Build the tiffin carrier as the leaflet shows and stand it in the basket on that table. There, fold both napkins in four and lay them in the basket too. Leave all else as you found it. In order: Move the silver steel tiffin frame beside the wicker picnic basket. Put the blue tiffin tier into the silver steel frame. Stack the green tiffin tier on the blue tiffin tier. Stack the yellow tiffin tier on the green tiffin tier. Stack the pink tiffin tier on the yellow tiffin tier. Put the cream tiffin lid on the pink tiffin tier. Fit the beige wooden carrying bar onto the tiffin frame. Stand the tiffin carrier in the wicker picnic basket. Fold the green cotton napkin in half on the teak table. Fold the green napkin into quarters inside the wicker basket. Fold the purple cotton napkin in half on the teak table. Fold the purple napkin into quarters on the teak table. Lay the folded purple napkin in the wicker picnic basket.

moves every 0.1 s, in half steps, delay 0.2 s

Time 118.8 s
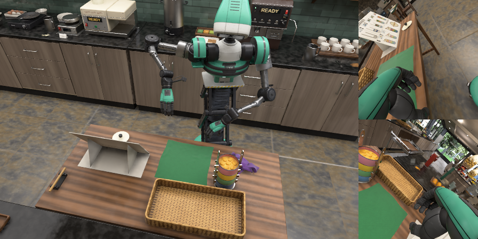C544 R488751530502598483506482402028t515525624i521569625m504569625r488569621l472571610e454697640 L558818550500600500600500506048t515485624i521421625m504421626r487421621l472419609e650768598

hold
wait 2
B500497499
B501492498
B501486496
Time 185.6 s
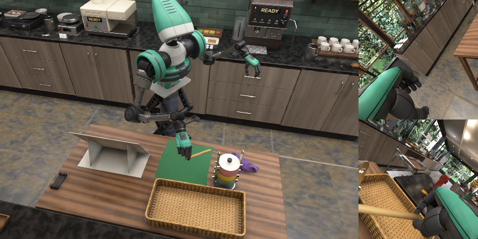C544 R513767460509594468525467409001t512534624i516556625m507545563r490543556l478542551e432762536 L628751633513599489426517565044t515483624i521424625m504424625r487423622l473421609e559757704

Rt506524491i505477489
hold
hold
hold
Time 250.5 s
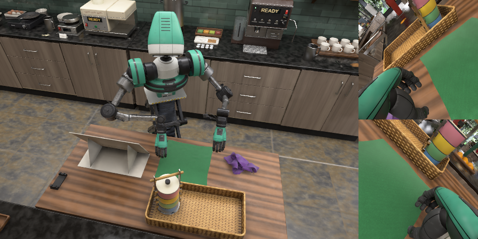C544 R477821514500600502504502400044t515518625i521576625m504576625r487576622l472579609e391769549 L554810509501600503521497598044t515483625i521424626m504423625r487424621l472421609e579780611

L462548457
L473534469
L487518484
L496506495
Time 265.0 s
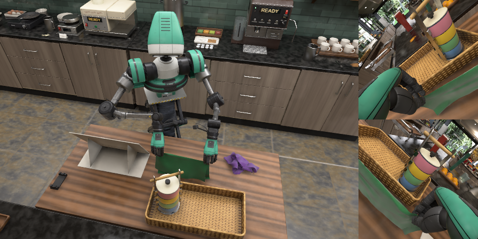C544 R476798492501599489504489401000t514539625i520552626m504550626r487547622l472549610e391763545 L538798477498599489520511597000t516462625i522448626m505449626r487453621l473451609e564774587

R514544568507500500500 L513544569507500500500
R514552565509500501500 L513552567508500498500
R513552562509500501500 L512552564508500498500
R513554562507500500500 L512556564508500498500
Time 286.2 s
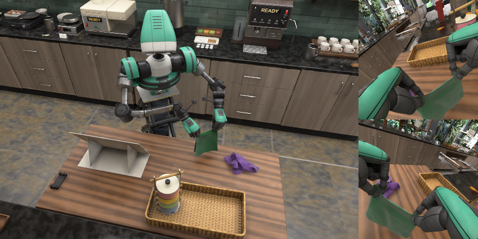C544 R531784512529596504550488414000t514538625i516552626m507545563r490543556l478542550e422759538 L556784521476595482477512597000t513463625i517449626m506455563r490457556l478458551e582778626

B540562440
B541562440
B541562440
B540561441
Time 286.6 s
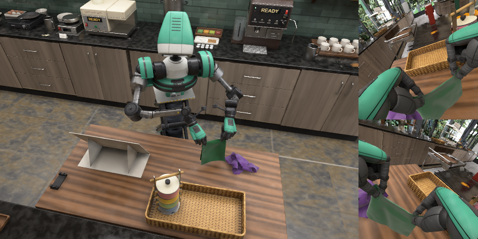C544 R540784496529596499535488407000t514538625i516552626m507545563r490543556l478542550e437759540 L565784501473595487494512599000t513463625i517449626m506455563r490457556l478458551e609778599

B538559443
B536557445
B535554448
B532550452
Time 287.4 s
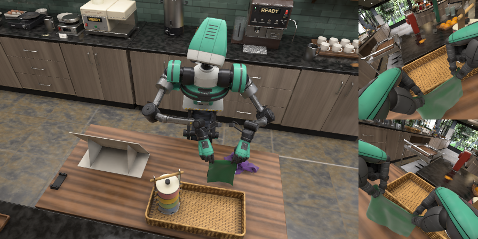C544 R547784464528596490505488401000t514538625i516552626m507545563r490543556l478542550e461759537 L573785461470595495524512596000t513463625i517449626m506455563r490457556l478458551e643778544

B514522479
B509516485
B505508492
hold
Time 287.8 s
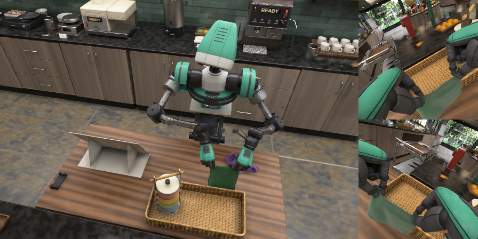C544 R547784456527596488498488401000t514538625i516552626m507545563r490543556l478542550e466759536 L573784451470595498531512594000t513463625i517449626m506455563r490457556l478458551e648778530

hold
hold
hold
hold
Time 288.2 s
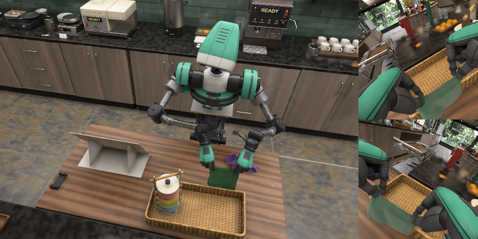C544 R546784456527596488497488401000t514538625i516552626m507545563r490543556l478542550e467759536 L572784451470595498532512594000t513463625i517449626m506455563r490457556l478458551e649778529

hold
hold
hold
hold
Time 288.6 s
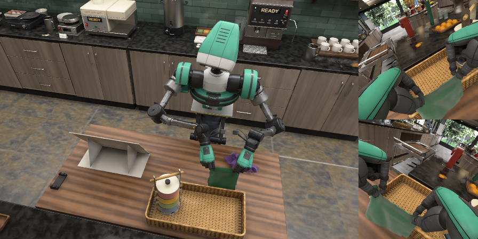C544 R547784455527596488497488401000t514538625i516552626m507545563r490543556l478542550e467759536 L573784450470595498531512594000t513463625i517449626m506455563r490457556l478458551e649778530

R497506479 L499506480500498500500
R494514455 L498514457
R491522438 L493522439500498500500
R489528434t502517495i502486495 L491526436t504486495i503515494
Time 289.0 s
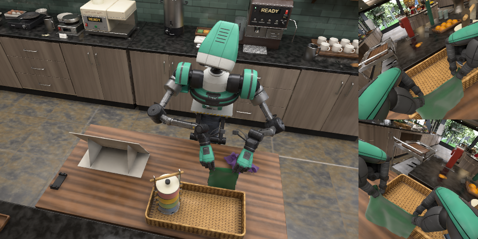C544 R546785453527596488497488401000t514538625i516552626m507545563r490543556l478542550e468759535 L572785448470595498531512594000t513463625i517449626m506455563r490457556l478458551e646778528

R488532436498500499500t503519494i503484494 L491530436497500501500t503484495i503517493
R489536442496500499500t503521493i503482493 L490536440494500501500t503482494i502519492
R491544446492500502500t503523492i503480492 L492542444493500500500t502480493i500520491
R493548449489500502500t502525490i501478490 L492546448490500500500t503478491i502522489
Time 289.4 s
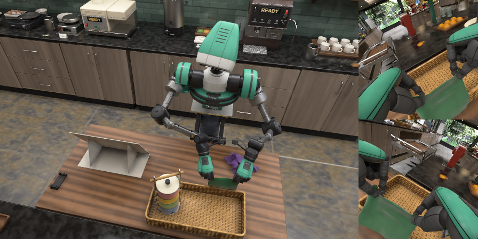C544 R544791439527596488497488401000t514538626i518552626m507545563r490543556l478542550e474760532 L570791435470595497531512594000t515463625i520449626m506455563r490457556l478458551e639778523

R492550451489502502500i501477490 L493548449489498502500t503477491i502523489
R491550453487502501500e527506492 L494550452489498502500
R490550454484500502500t503525490e528508495 L494548452484500502500i504523489
R490550454482500502500 L494548455482500502500
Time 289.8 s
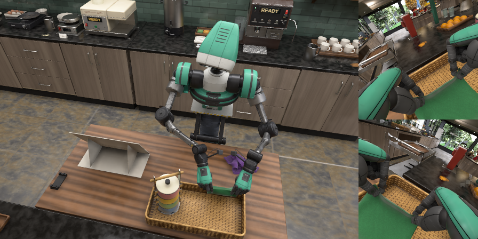C544 R543801428526595482497482402000t514539626i518552626m507545563r490543556l478542550e481762530 L568801424469595492530518594000t513463625i517450625m506455563r490457556l478458551e634779521

R491548460481502504500 L495544461479498503500
R491544467478502504500 L496542466476498503500
R493538471475500505500 L499538470476500503500
R494538474475500505500 L496536473476500503500
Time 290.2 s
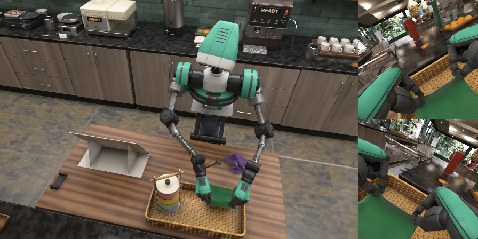C544 R541810419524592470497470405000t514539626i518552626m507545563r490543556l478542550e487765530 L566810415467592480530530591000t513463625i517450625m506455563r490457556l478458551e629781521

R494538474477502506500 L496536473476500503500
R492538476478502504500 L498536474476500503500
R495532479479500503500 L500530476479500503500
R496530485483500503500e549508502 L501524481483498503500
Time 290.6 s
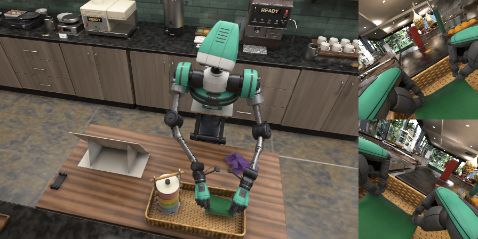C544 R540817412521587455499454411000t514538626i518552626m507545563r490543556l478542550e496769531 L565818408465587466529545584000t513463625i517450625m506455563r490457556l478458551e625782521

R497520493 L502512489489498502500
L503504495
hold
hold
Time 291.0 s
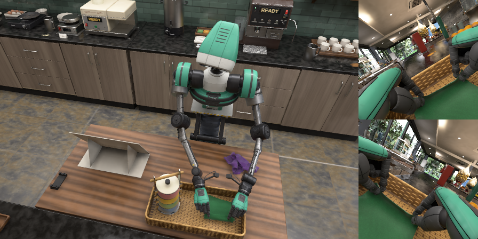C544 R539822409520583447500446416000t514538626i518552626m507545563r490543556l478542550e503770531 L565822405463583457528554580000t513463625i517450625m506455563r490457556l478458551e624781520

Ri503478490 L502500501
Rt502516493i501487494m500500502r500499502l500499501 Lt503485494i502513494m500500503r500501502l500501501
Rt502500498i499503499m500499506r500498506l501499503 Lt503500498i500496499m500501506r500501504l501501503
Rt502488499i499514500m500497509r500499506l501498508 Lt502511499i498481501m500501510r500502508l501502507
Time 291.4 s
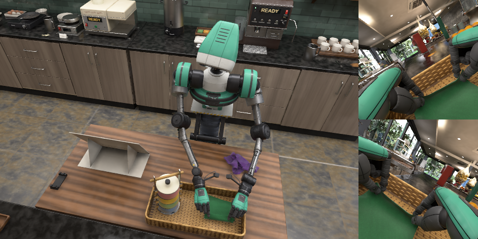C544 R539822409520582447499446416000t513539625i517553626m507545563r490543556l478542551e503770531 L565822404463582457528554580000t513463625i517449625m506455563r490458556l478459551e624781519

Rt502486499i499516499m500498506r500498508l500498505 Lt502513500i498482500m500501508r500501505l501501505
Rt500486500i498515500m500500502 Li498485500m500501504
Rt500494500i499506500m500500502l500500502 Lt500505501i500496500m500500502r500500502l500500502
Rt500499500 Lt500501500l500501502
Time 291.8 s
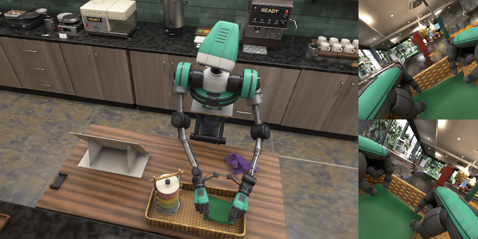C544 R539822409520583447499446416014t515526624i515568625m507543571r490540565l478539557e503770531 L565822404464582457528554580014t515474624i515432625m507457573r490459563l479460557e624781520

Ri500499500m500500502 Li500501500r500500502l500500502
Rm500501502l500500501 Lr500500502l500500502
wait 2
R499474497t500496500i500503500 L499476502t500503500i500497500
R500448500t500493500i500506500 L499450504t500507500i500493500
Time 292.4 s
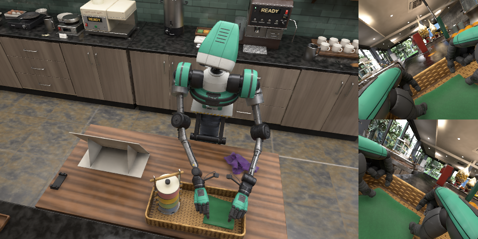C544 R539822409520583447499446416016t515525624i515569625m507543574r490540566l478539559e503770531 L565822404464582457528554580015t515475624i515432625m507457574r490459566l478461560e624781520

R502432516498500499500e426494503 L503432521
R505430535 L505428542
R511432558 L511430566
R516434576502498501500 L514434579
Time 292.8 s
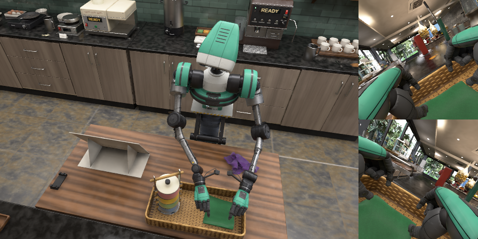C544 R539812411520582447499446416025t515519624i515575625m507543574r490540566l478539559e489769532 L565812407464583457528554580025t515481624i515425625m507456574r490459566l478461560e627785524

R513436584 L515438588501504498500
R509440583502498501500e433496527 L512442588503508495500
R490458583511494505500 L507464582510520485500
R469474581519488511500 L502490572517532475500
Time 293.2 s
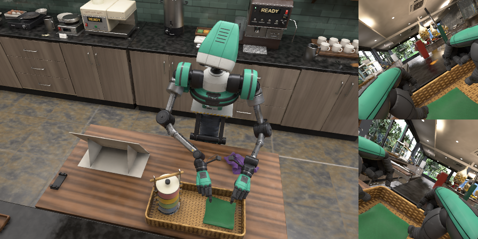C544 R542799427520583447500446416026t515518624i515575625m507543574r490540566l478539559e474771538 L568798423464583457529554579026t515482624i515425625m507456574r490459566l478461560e637789535

R446498572528482516500 L499510558519540469500
R431518562535478519500 L497522547521542469500
R424526555537478520500 L496526538521542469500
R424528555537478520500e445442521 L495526535521540469500
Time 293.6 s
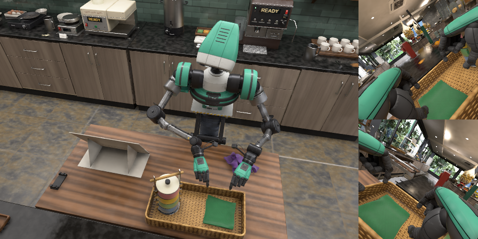C544 R534796444516591461511459409026t515518624i515575625m507543574r490540566l478539559e459763544 L569797438472592473554539575026t515482624i515425625m507456574r490459566l478461560e647781532

R426528551535478519500 L496526534519538469500
R431524548534480518500 L496524531517536471500
R447520539527484514500 L498520525515530479500
R463514526520488509500 L498512518510520485500
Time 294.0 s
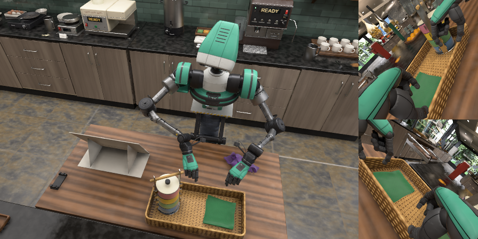C544 R518803456506599487530486405026t515518624i515575625m507543574r490540566l478539559e449753548 L569803446489599491579514560026t515482624i515425625m507456574r490459566l478461560e647776526

R480508511511494505500 L498506511506510492500
R493502503
L502500501
hold
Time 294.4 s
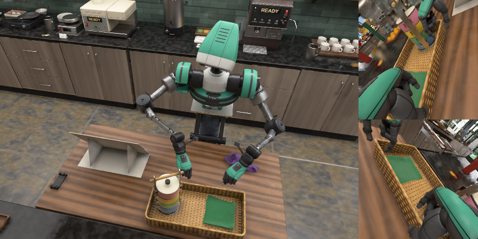C544 R511806462500600500536499407026t515518624i515575625m507543574r490540566l478539559e447751549 L569805450498600498587503549026t515482624i515425625m507456574r490459566l478461560e645774523

L500500500
hold
Re502510501
Re507532507
R499500502e512550511
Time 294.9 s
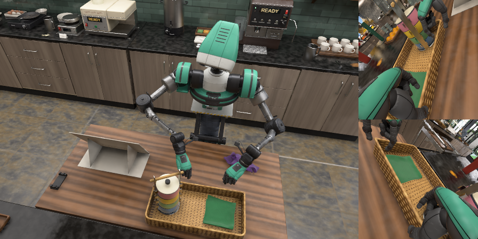C544 R511806462500600500536500407026t515518624i515575625m507543574r490540566l478539559e448752549 L569805450498600498587503549026t515482624i515425625m507456574r490459566l478461560e645774523

R499500502e518556512
R499502502502500501500e523558513
Re528558512
R499502502e530558513
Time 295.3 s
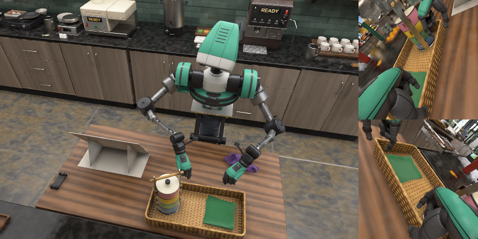C544 R511806462500600500536500407026t515518624i515575625m507543574r490540566l478539559e451763552 L569805450498600498587503550026t515482624i515425625m507456574r490459566l478461560e645774523

Re534558514
R502502501e540556513
R502502501e532540510
Re517520504
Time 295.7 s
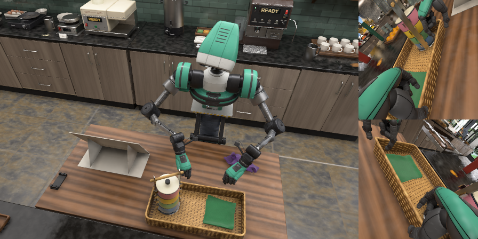C544 R511806461500600500536500407026t515518624i515575625m507543574r490540566l478539559e458775554 L569805450498600498587503550026t515482624i515425625m507456574r490459566l478461560e645775523

hold
hold
hold
B499501500
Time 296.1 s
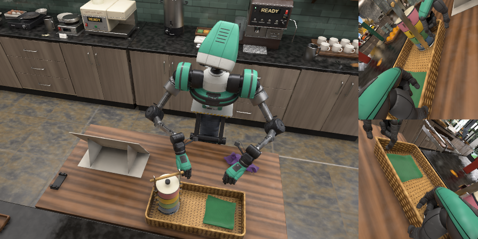C544 R511806462500600500536500407026t515518624i515575625m507543574r490540566l478539559e460778555 L569805450498600498587503550026t515482624i515425625m507456574r490459566l478461560e645775523

B495505500
B489510500
B482516500
B475521501
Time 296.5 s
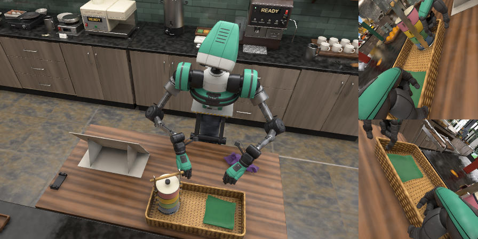C544 R513806463500600500536500407026t515518624i515575625m507543574r490540566l478539559e463777557 L571806451498600499587502550026t515482624i515425625m507456574r490459566l478461560e647775525

R504496505 B469526501
B465530501
B462534500
B459536501
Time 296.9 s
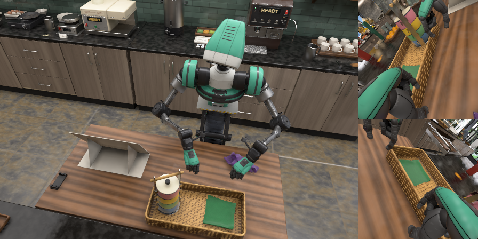C544 R526806473500600500536500407026t515518624i515575625m507543574r490540566l478539559e475777566 L584805461498600498587503550026t515482624i515425625m507456574r490459566l478461560e660775535

B458536501
B458536501
B459535500
B462533501
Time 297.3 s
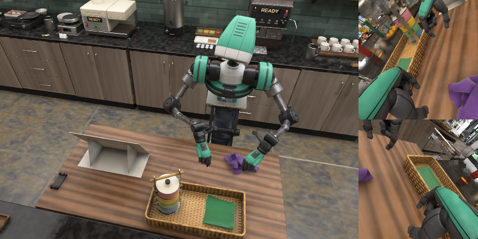C544 R545806487500600500537500407026t515518624i515575625m507543574r490540566l478539559e493777580 L603805475498600498587503550026t515482624i515425625m507456574r490459566l478461560e678775549

B466530501
B471526501
B477520500
B483514500
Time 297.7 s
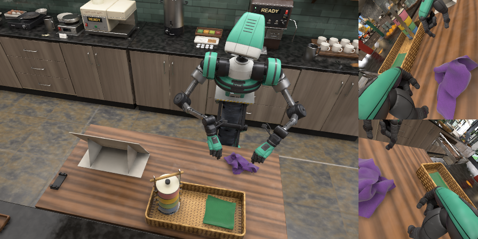C544 R561806499500600500537500407026t515518624i515575625m507543574r490540566l478539559e508777592 L619805487497600498586503550026t515482624i515425625m507456574r490459566l478461560e694775561

B490509500
hold
hold
hold
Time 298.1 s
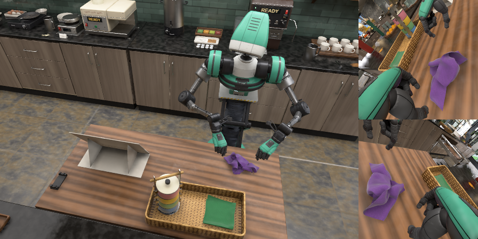C544 R566806503500600500537500407026t515518624i515575625m507543574r490540566l478539559e513777596 L623805491497600498586503550026t515482624i515425625m507456574r490459566l478461560e699775565

hold
hold
hold
hold
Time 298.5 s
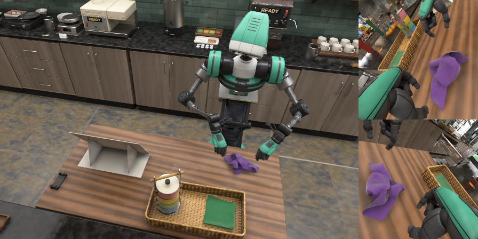C544 R565806502500600500537500407026t515518624i515575625m507543574r490540566l478539559e513777596 L623805491498600498586503550026t515482624i515425625m507456574r490459566l478461560e699775565

hold
L501520498
L505540496
L507548497
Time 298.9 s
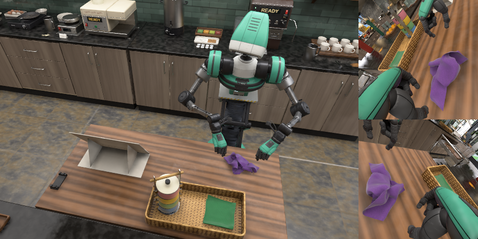C544 R565806502500600500537500407026t515518624i515575625m507543574r490540566l478539559e513777595 L623806491498600498586503550026t515482624i515425625m507456574r490459566l478461560e699775565

L505538496500500500500
L504524498
hold
hold
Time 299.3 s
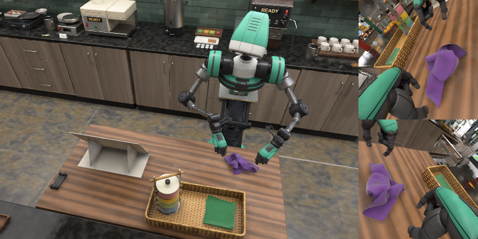C544 R565806502500600500537500407026t515518624i515575625m507543574r490540566l478539559e513777595 L624815490498600499587503550026t515482624i515425625m507456574r490459566l478461560e698777567

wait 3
L500498500
hold
hold
L499500502500488500500t500495500i500505500
L499502502500476500500
L498504503503466499500i500505500
